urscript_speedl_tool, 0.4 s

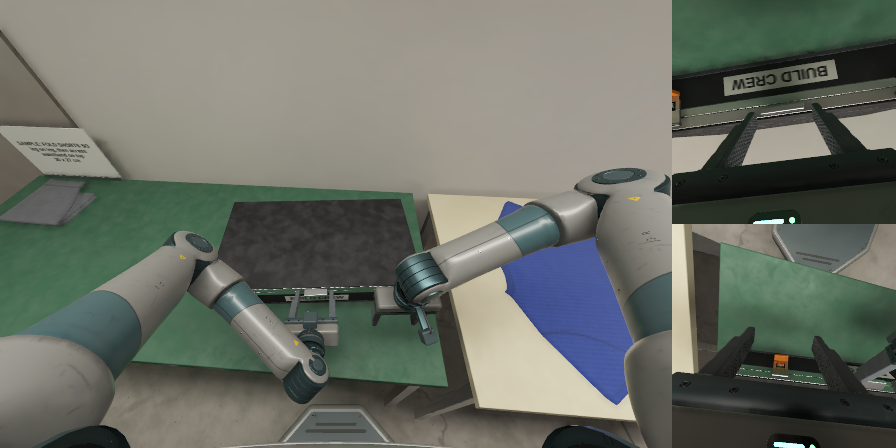R 149 657 247, 0 100 9, -100 0 -2, 90. L -62 694 330, -2 48 88, -100 0 -2, 86. Base. Head 0 49. Camera 808, 0 75 66, 100 0 0

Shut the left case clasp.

speedl(in_tool([0.000, 0.000, 0.000, 0.00, 0.00, 0.00]), a=5) # right
rq_move(76) # right
speedl(in_tool([-0.019, 0.019, -0.047, -0.01, 0.38, 0.01]), a=5) # left
rq_move(134) # left
set_base([0.000, 0.000, 0.000])
set_head([0.00, 0.00])
